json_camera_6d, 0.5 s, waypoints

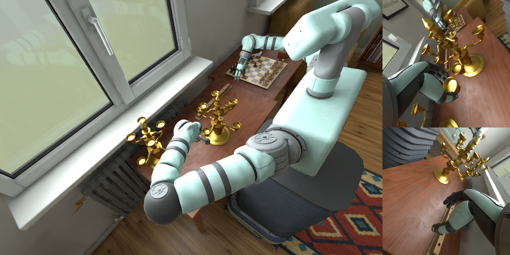R 310 -320 1153, 12 61 79, -64 65 -40, 53, tips 13 7 104, 20 72 105, 6 72 105. L 29 40 854, 9 58 81, -19 81 -56, 31, tips 13 -17 104, 20 -61 105, 6 -60 105. Base. Camera 909, -11 -61 -79
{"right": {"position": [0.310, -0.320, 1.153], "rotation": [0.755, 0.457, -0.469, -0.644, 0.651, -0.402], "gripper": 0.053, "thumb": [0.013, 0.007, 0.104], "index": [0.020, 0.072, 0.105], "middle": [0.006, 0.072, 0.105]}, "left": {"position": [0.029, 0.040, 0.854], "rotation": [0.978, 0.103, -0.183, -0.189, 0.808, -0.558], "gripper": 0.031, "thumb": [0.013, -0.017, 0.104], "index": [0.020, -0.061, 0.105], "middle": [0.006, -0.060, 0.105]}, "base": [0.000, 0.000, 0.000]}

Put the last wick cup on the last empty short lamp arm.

{"right": {"position": [0.312, -0.320, 1.154], "rotation": [0.755, 0.458, -0.469, -0.644, 0.651, -0.402], "gripper": 0.053, "thumb": [0.013, 0.006, 0.104], "index": [0.020, 0.072, 0.105], "middle": [0.006, 0.072, 0.105]}, "left": {"position": [0.100, -0.061, 0.820], "rotation": [0.699, 0.538, -0.470, -0.703, 0.636, -0.319], "gripper": 0.016, "thumb": [0.014, -0.027, 0.103], "index": [0.019, -0.055, 0.104], "middle": [0.005, -0.054, 0.104]}, "base": [0.000, 0.000, 0.000]}
